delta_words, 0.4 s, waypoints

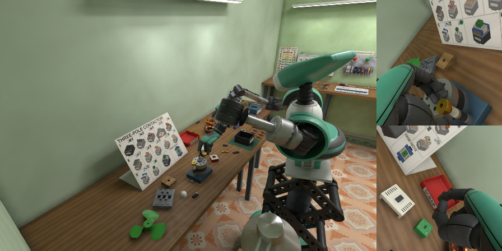R 198 579 1239, 0 100 1, -99 0 12, 0, tips 33 78 94, 29 110 121, 5 40 64, -10 37 58, -22 37 55. L 69 660 968, -12 98 -14, 88 18 44, 24, tips 16 -26 124, 25 -66 126, 6 -65 125, -10 -43 56, -22 -42 51. Base. Camera 1578, -2 44 90, 100 4 0

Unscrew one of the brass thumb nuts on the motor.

R right 0t500500500i500500500m500500500r500500500l500500500 L down 1 tipnear 6 cw 51 tipright 8 open 2i499498499m500498500r500502506l500502505 B500500500
